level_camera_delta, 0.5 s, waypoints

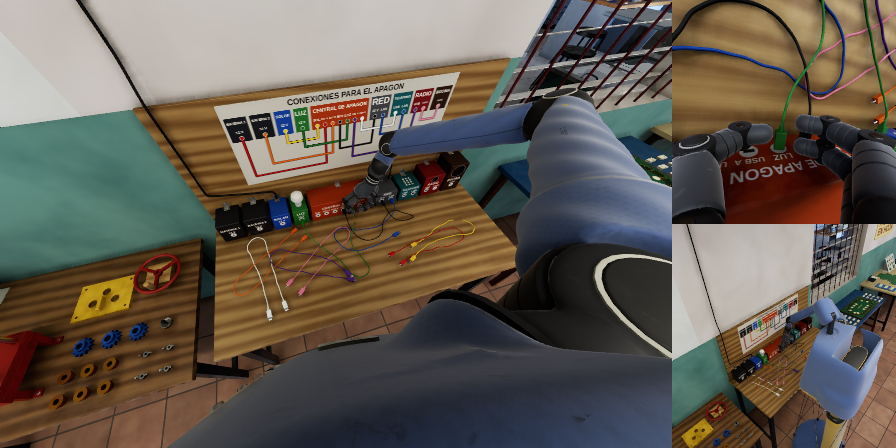R 86 828 668, -33 93 -13, -87 -36 -33, 24, tips 0 -24 158, 15 22 160, -15 23 160. Base. Head -20 54. Camera 883, 0 81 58, 100 0 0

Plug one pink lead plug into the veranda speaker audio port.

R440470410515432481501t500500500i500500500m500501500 B500500500
